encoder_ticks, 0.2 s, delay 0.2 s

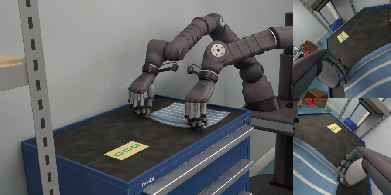R joints -3 37 -2 73 -26 35 11, 768 -286 886, 0 0 -100, 100 2 0, 0, tips 15 32 140, 21 47 142, 4 46 142, -13 46 136, -27 46 121. L joints -29 55 2 62 -51 48 55, 771 -68 886, 1 0 -100, -100 -2 -1, 0, tips 14 -31 140, 21 -45 142, 4 -46 141, -13 -46 136, -27 -47 121. Torso joints 354. Camera 1744 557 1301, -73 -63 -26, -64 77 -4
2010,2464,2020,2876,1747,2452,2173,0,15,32,140,21,47,142,4,46,142,-13,46,136,-27,46,121,1720,2678,2075,2750,1469,2594,2669,0,14,-31,140,21,-45,142,4,-46,141,-13,-46,136,-27,-47,121,354

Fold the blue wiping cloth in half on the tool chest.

2004,2450,2018,2885,1748,2460,2174,0,16,42,137,20,39,139,4,41,140,-13,43,136,-27,45,121,1714,2667,2075,2758,1473,2603,2668,0,16,-44,137,20,-38,139,4,-41,139,-13,-43,136,-27,-45,121,354
